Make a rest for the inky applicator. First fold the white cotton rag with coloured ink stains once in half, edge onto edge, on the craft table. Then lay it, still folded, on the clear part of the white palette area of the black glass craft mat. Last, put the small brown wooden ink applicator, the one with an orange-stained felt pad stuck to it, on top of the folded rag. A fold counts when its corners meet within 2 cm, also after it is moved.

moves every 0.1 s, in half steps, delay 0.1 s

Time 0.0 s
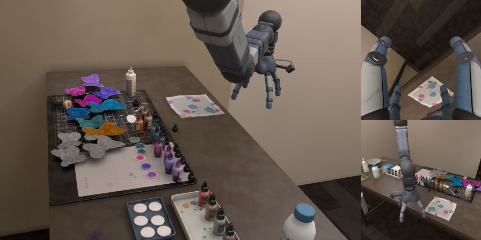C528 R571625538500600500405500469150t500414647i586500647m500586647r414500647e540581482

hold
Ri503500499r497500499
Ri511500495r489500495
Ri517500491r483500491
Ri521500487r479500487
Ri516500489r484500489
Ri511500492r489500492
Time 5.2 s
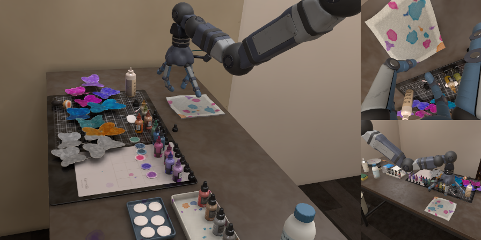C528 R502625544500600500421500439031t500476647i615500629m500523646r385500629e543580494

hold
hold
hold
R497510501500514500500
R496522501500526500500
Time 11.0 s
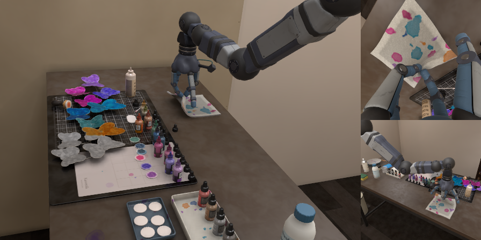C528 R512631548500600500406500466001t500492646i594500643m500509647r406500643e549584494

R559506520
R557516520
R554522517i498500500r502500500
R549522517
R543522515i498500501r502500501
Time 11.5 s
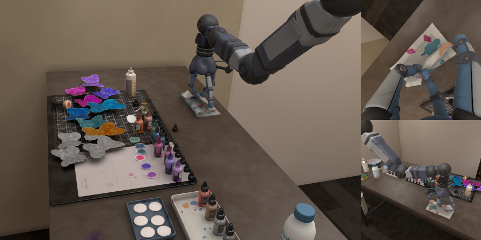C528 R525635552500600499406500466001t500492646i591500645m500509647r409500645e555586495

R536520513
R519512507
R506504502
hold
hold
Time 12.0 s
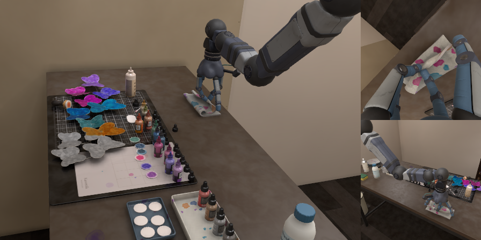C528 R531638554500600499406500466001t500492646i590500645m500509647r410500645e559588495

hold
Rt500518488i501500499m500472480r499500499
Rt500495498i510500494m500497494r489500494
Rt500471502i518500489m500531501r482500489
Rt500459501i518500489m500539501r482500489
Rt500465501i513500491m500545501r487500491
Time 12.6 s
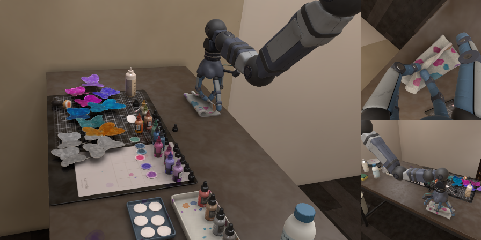C528 R531638554500600499406500466029t500475647i602500638m500521646r398500638e559588495

Rt500478499i509500493m500526499r491500493
Rt500490499i506500495
Rr497500497
hold
hold
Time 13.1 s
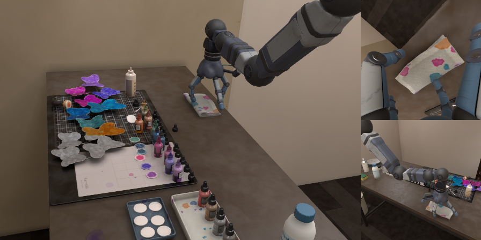C528 R531638554500600499406500466093t500445647i614500630m500554646r386500630e559588495

hold
hold
R496498501
R488490498
R480492497
R475504493
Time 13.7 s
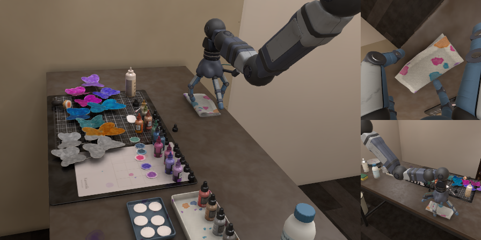C528 R529637554500600500406500466094t500445647i614500629m500555646r386500629e558587495

R479510495
R489508496
hold
hold
hold
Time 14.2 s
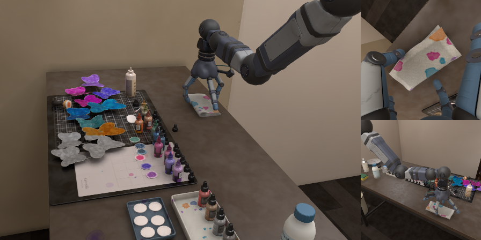C528 R526638553500600500406500466094t500445647i614500629m500555646r386500629e557587495

R502502501
R504506501500502500500
R504510501500504500500
R502510501
R500510500
R500512500
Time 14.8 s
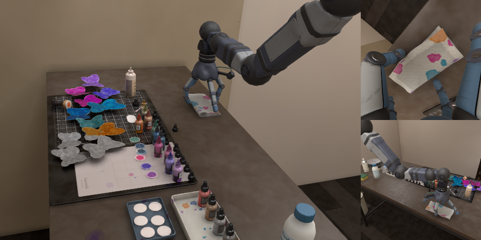C528 R526640553500600499405500468094t500445647i614500629m500555646r386500629e557587495

R501512498
R500510500
R500510500
R499510502
R500500500
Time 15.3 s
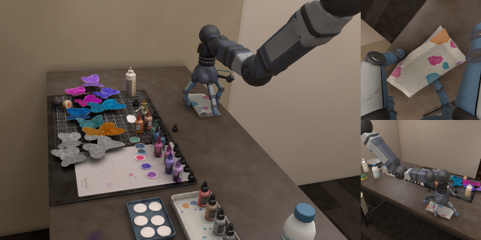C528 R526643553500600500405500468094t500445647i614500629m500555646r386500629e557587495

hold
hold
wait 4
Rt500504500m500496500
Rt500505500m500495500
Rt500505500m500495500
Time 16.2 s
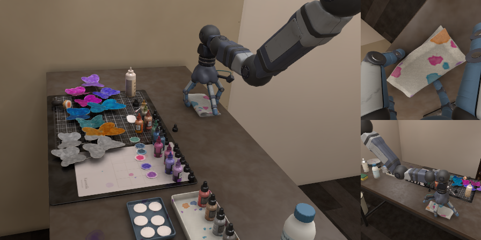C528 R526643553500600499405500468093t500446647i614500629m500555646r386500629e557587495

Rt500505500m500495500
Rt500505500m500495500
Rt500505500m500495500
R500502500t500505500m500495500
R500504500t500505500m500495500
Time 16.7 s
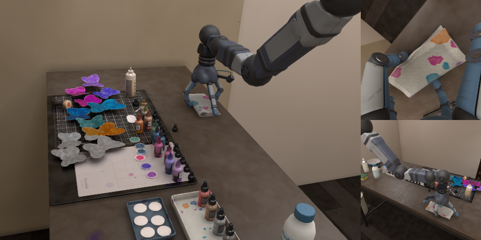C528 R526643553500600500405500468077t500455647i614500629m500547646r386500629e557587495

Rt500505500
R501506498t500505500m500495500
Rt500505500
Rt500505500m499495500
Rt500505500
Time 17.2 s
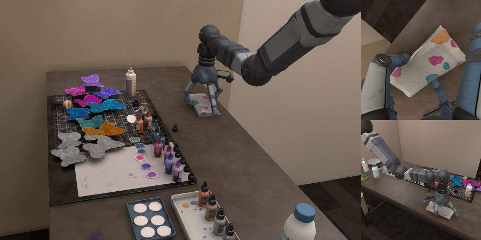C528 R526643554500600500405500467069t500460647i614500629m501544646r386500629e557587495

Rt500505500m500495500
R501504498t500505500
Rt500506500m500495500
R501506498t500506500m500495500
Rt500506499m500495500
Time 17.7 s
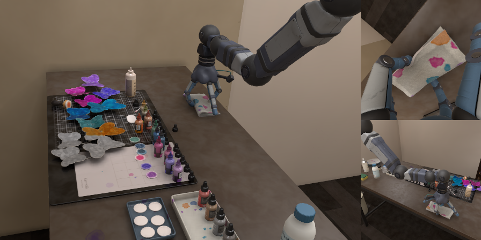C528 R526643554500600500405500468058t500465647i614500629m500539646r386500629e557587495

Rt500506499m500496500
Rt500506500m500496501
Rm500496500
Rt500504500m500495500
Rt500505500m500495500
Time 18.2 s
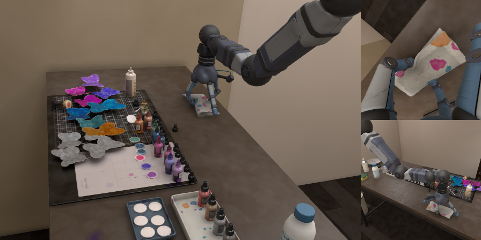C528 R526643554500600500405500467045t500473647i614500629m500534647r386500629e557587495

Rt500505500m500495500
Rt500505500m500495500
Rt500505500m500495500
Rt500505500m500495500
Rt500506500m500495500
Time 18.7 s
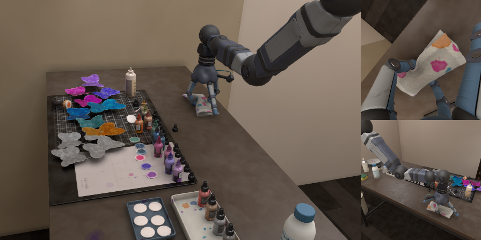C528 R527643554500600500405500468034t500478647i614500629m500528647r386500629e557587495

Rt500506500m500495500
R499504496t500506500m500495500
R499506496t500506500m500494500
Rt500506500m500494500
Rt500507499m500494499
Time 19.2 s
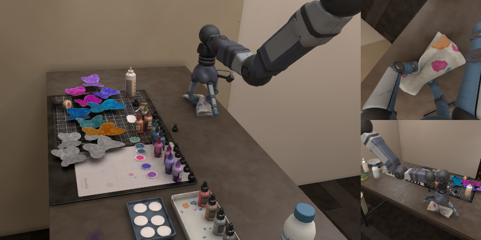C528 R527643554500600500405500468021t500485647i614500629m500523647r386500629e557587495

Rt500507499m500493499
R501506498t500507499m500493499
Rt500502499m500493499
Rt500504498m500496498
Rt500513493i497500502m500483491r503500503
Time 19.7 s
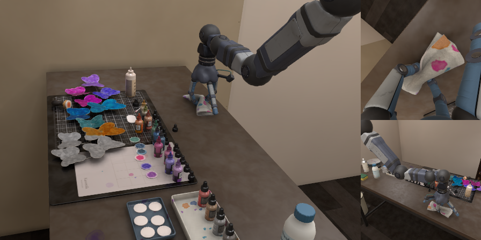C528 R526643554500600500405500467014t500489648i614500629m500519648r386500629e557587495

R501506496t500521488i494500505m500472484r506500505
Rt500524484i494500505m500466478r506500505
Ri494500505r506500505
Ri494500505r506500505
Rt500519487i493500505r507500505
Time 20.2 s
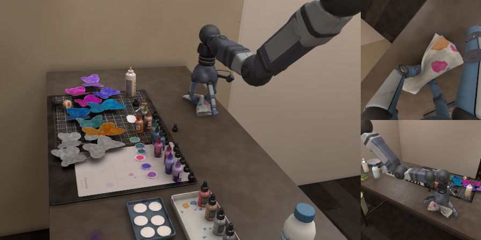C528 R526643554500600500405500468007t500495645i606500636m500518647r393500636e557587495

Ri493500504r507500505
R500500500i493500504
R497488501i493500504r505500503
R495472502i493500504r503500502
R487454508500498500500i493500504r503500501
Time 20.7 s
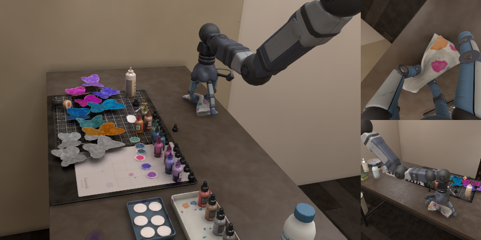C528 R526641554500600499405500468007t500495645i597500642m500518647r401500641e557587495

R476444513500494500500r502500501
R465436515500486500500i497500501r502500501
R454434511500478500500r504500502
R441434505502472501500i498500500
R436434497504468501500
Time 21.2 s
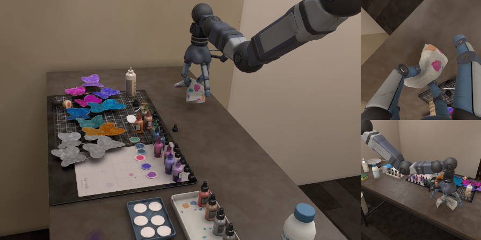C528 R517625557500600500410500456006t500495645i590500645m500518647r405500643e551580500

R428448488501466503500r503500501
R423468479498464499500
R422484462498464499500r502500501
R422494443498466499500r502500501
R423500429498468499500
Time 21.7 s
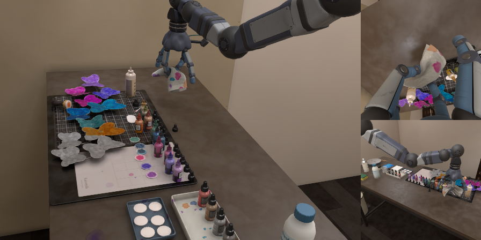C528 R497614550499600500429500429006t500495645i589500645m498518647r409500645e539570501

R424500427500468500500
R427500424500468500500
R430500421499468502500
R433500419499466502500
R438502417500466500500
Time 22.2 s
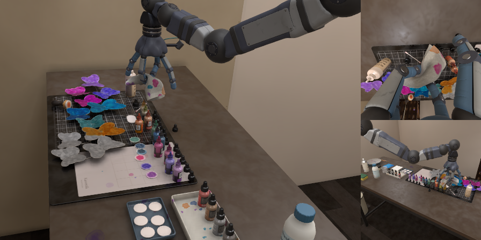C528 R477614529500600500454500411006t500495645i589500645m496517646r410500645e529570490

R439500413500466500500
R444500411499468502500
R447500409499468502500
R452500407498466499500
R455498404498466499500
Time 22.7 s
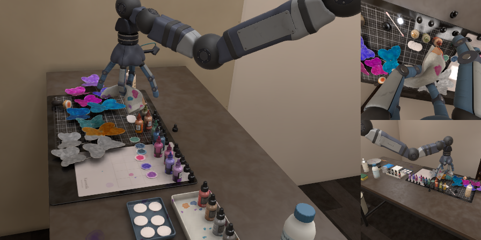C528 R462615505500600500484500401005t500496645i589500645m494517646r410500645e521571478

R460498403500468500500
R462500402499468502500
R467500401499466502500
R472500399500466500500
R474500398500466500500
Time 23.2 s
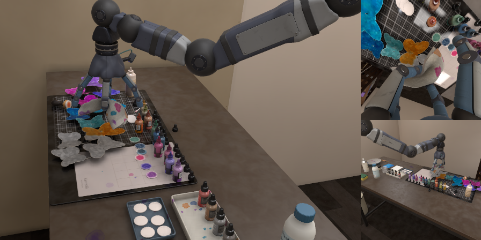C528 R452614478500600500515500401004t500496645i589500645m492516646r410500645e515570464

R483506399500466500500
R496516401498466499500
R508530412498470499500
R514542424499476502500m509469480
R519548434499484502500
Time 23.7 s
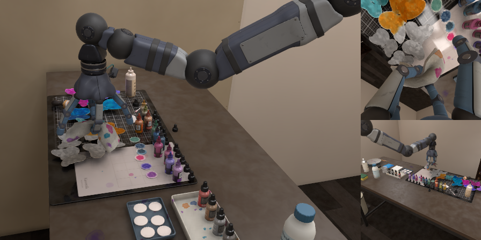C528 R451620450500600500546500411004t500496645i589500645m490516646r410500645e516575448

R523544440
R525540447
R527542454
R524540462
R519538469
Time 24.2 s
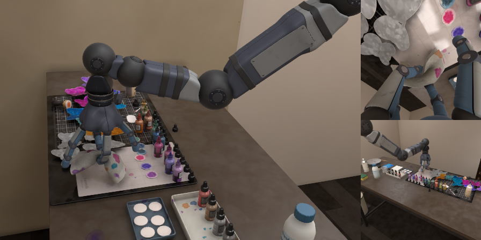C528 R457632437499600500548500412004t500496645i589500645m490516646r410500645e523583441

R512536477
R505536485
R503526492
hold
hold
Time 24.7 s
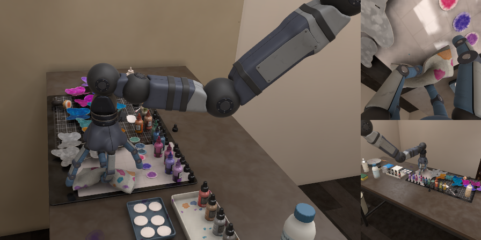C528 R459639433500600500548500412004t500496645i589500645m490516646r410500645e526586439

hold
R500500500
Rt500517488i501500500m509471481r500500499
Rt500500496i507500497m509487491r493500496
Rt500471503i519500490m509516500r486500492
Rt500454503i518500489m509532502r480500488
Rt500457501i513500491m508539502r483500489
Rt500475499i506500495m503528501r487500491
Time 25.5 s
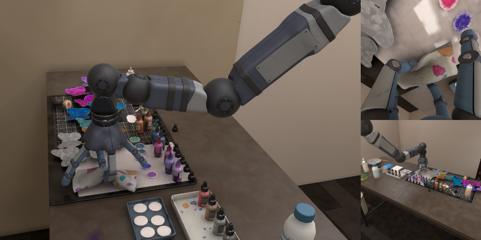C528 R459639433499600500548500412041t500470648i606500637m498527646r398500638e526586439

Rt500492499m501513500
hold
hold
Ri504500497
Rm500499500r498500498
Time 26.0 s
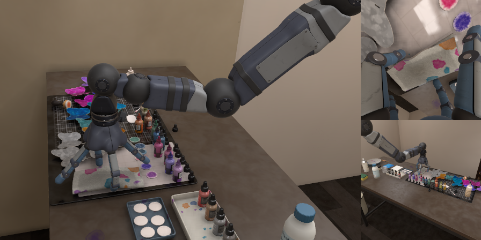C528 R459639433499600500548500412091t500447647i609500634m500554647r387500630e526586439

Ri504500496
Ri503500497
R500496500
R500482500
R500468500
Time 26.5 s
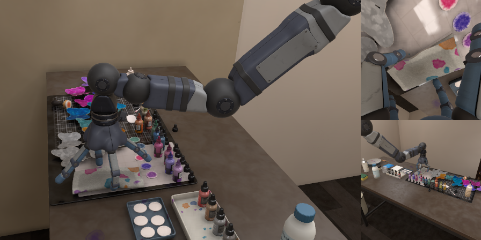C528 R459638433499600500548500412090t500447647i614500630m500553647r387500631e526586439

R500460500
R500462500
R500476500501500498500
hold
hold
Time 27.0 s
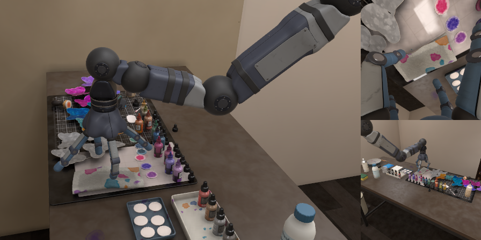C528 R459630433500600500548500412090t500447647i614500629m500553647r387500631e524584439

hold
Rt500498500i499500501m500502500r499500499
Rt500489502i492500507m500511502r507500505
Rt500477503i481500513m500523502r517500512
Rt500474500i475500515m500524500r520500512
Rt500481498i479500511m500522497r514500507
Rt500489497r506500502
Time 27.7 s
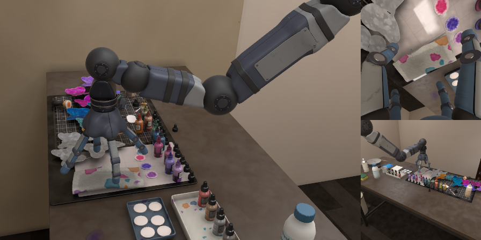C528 R459630433500600500548500412139t500421649i594500643m500576649r408500646e524584439

Rr501500499
Rr498500498
Rt500501500m500499500r499500498
R495500513500502500500t500507500i496500500m500495500r502500497
R489502537500506500500t500510500i492500500m500492500r504500497
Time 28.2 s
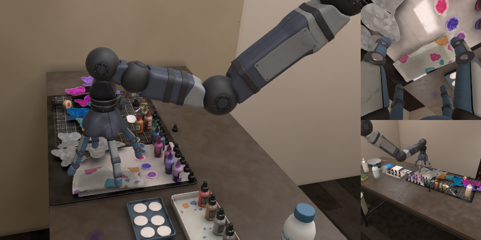C528 R459630433500600500548500412150t500415646i586500647m500585647r418500650e524584440

R485502554500510500500t500511500i490500500m500491500r507500497
R483500560500512500500t500509500i490500500m500490500r505500498
R483500562500510500500t500507500i490500500m500490500r507500499
R481502566500510500500t500505500i490500500m500489500r509500499
R487502550500508500500t500505500i489500500m500489500r510500499
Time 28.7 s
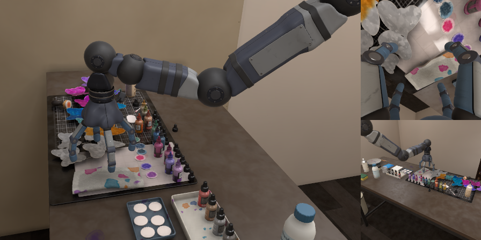C528 R455631446500600500541500409125t500430647i572500647m500571647r427500647e521581446

Rt500505500i489500500m500489500r510500500
R499500502t500506500i489500500m500489500r510500500
Rt500507500i489500500m500488500r511500500
R500500500t500508500i488500500m500488500r512500500
Rt500508500i488500500m500488500r512500500
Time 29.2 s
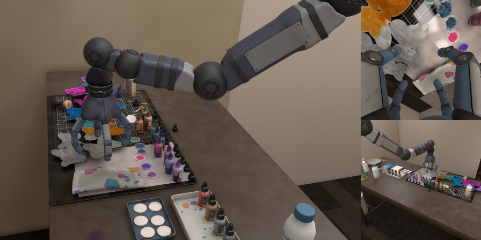C528 R454631453500600500538500407100t500438647i556500647m500554647r442500647e519579449

Rt500508500i488500500m500488500r512500500 B504496500
Rt500508500i488500500m500488500r512500500 B510490501
Rt500509500i488500500m500488500r512500500 B517483502
Rt500510500i488500500m500493500r512500500 B523476502
Rt500511500i494500500m500495500r507500500 B529469502
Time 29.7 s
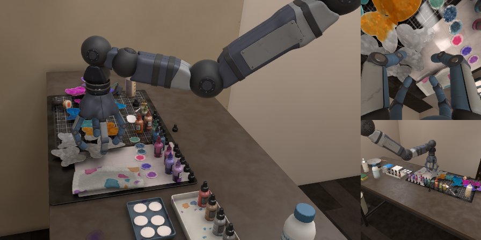C528 R451631457500600500538500407069t500451647i538500647m500537647r460500647e517579453

Rt500511500i495500500m500496500r505500500 B535463503
Rt500511500r504500500 B539459504
Rt500503500i494500499m500495499r505500499 B543455504
Rt500508497i485500495m500485495r516500495 B545453504
Rt500503500i501500500m499500500r501500500 B547451504
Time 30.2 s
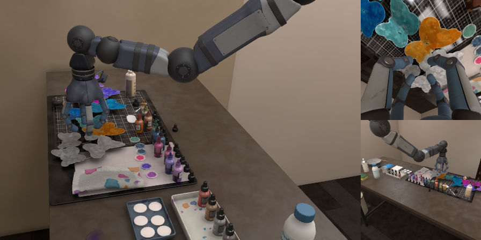C528 R434631482500600500539500408046t500467647i528500646m500529646r471500646e498579482

Rt500505499i497500499m500496499r504500499 B547451504
Rt500500501i508500502m500507502r493500502 B547451504
B545453504
B542456504
B539460503
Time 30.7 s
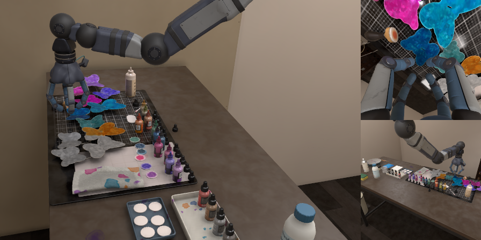C528 R414631511500600500541500409042t500471646i529500646m500528646r472500646e479579511

B535464503
B529469502
B523476502
B516483501
B510490501
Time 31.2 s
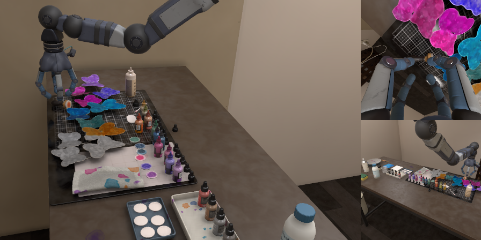C528 R401631529500600500541500409043t500470646i530500646m500529646r470500646e467579528

hold
hold
hold
hold
hold
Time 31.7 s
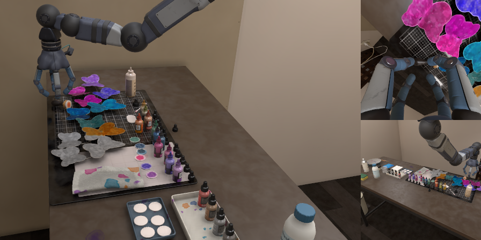C528 R400631531500600500542500409043t500470646i530500646m500529646r470500646e466579529

R498522499
R498542499500502500500
R501546498
R498538499
R498522499
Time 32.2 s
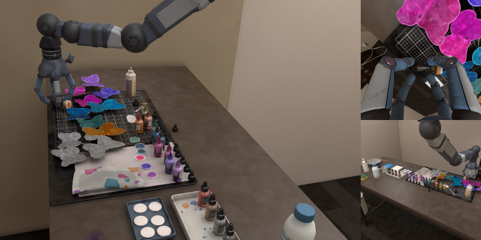C528 R400639530500600500541500409043t500470646i530500646m500529646r470500646e466580529

hold
R500500500
hold
Rt500501500i499500500m500499500r501500500
Rt500504500i495500500m500496500r504500500
Rt500504500
Rt500504500i495500500m500496500r504500500
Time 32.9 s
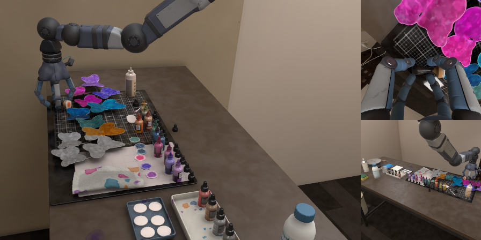C528 R400641530500600500541500409039t500473646i528500647m500527646r472500646e466580529

Rt500504500i495500500m500496500r504500500
Rt500504500i495500500m500496500r504500500
Rt500504500i495500500m500496500r504500500
Rt500504500i495500500m500496500r504500500
Rt500499500i495500500m500496500r499500500
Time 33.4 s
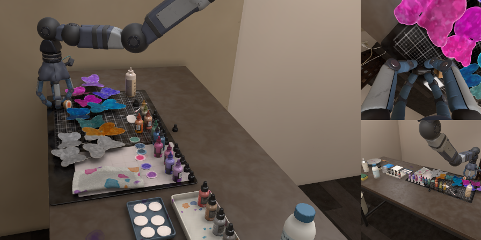C528 R400641530500600500541500409027t500479646i521500647m500522646r477500647e466580529

Ri495500500m500495500r499500500
Ri499500500m500495500
Rt500504499i496500498m500497498r505499498
Rt500507498i492501496m500493496r510499497
Ri492501496r509500497
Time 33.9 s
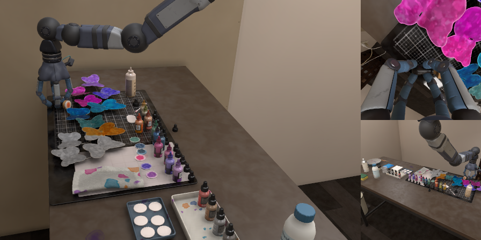C528 R400641530500600500541500409024t500479646i517499647m499518646r478500646e466580529

Rt500504499i494501497m501495498r506500498
Rt500503499i495501498m502497498r505499498
hold
hold
R501478498i495502498
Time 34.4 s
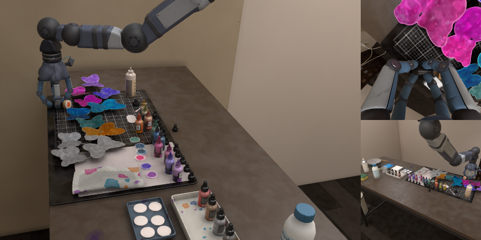C528 R400641530500600500541500409023t500480646i517499646m499518646r479501646e466580529

R502458494
R506450477500502500500
R514456454
R521472433500504500500
R526488420501508498500t500504498i494502497m502495498r506498497
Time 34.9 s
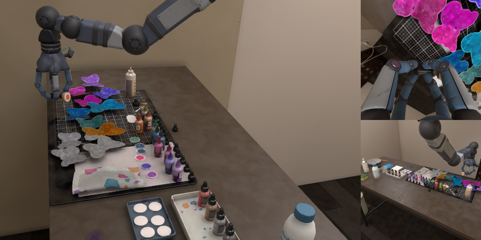C528 R402630521499600500539500408023t500480646i517499646m499518645r479501646e468582525

R530498409499510497500i495502498m502496499r505498498
R527498404498510499500t500503499
R529500400500508500500t500503499
R525500399500508500500
R529500398498510499500
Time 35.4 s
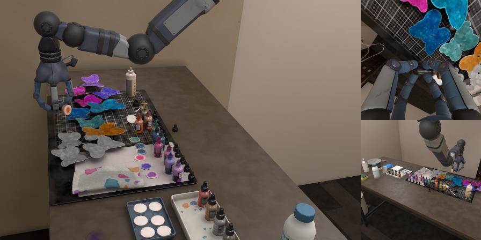C528 R409629498500600500532500405023t500480646i517500646m499519646r479501646e472584515

R533500399498510499500
R537500401500508500500
R540500404500508500500
R546500406498508499500
R551500408498510499500
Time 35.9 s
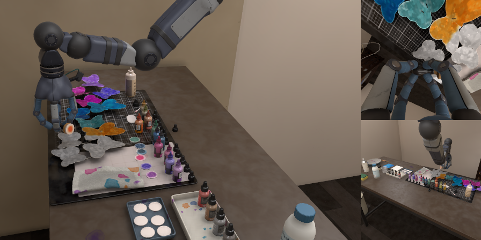C528 R421629469500600500523500403023t500480646i517500646m499519646r479501646e478584500

R557500410500510500500
R559500415500510500500i495503497
R563500422498510499500
R567500430498510499500
R570502438499510497500
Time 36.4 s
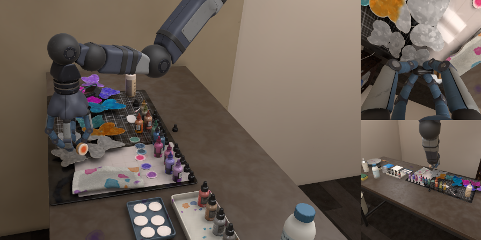C528 R436629448500600500514500401023t500480646i517500646m499519646r479501646e484585491

R569502443501508498500
R566506455500506500500
R561512464498504499500
R553522476498504499500
R540526482
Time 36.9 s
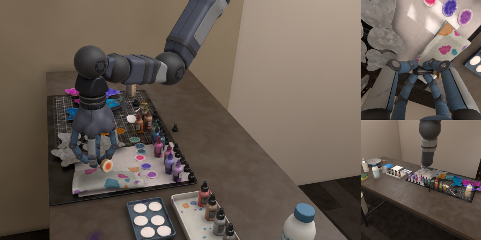C528 R454631436500600500508500400023t500480646i517500646m499519646r479501646e494587486

R524530491
R510528497
R503516499
Ri495500498m501496498r505499498
hold
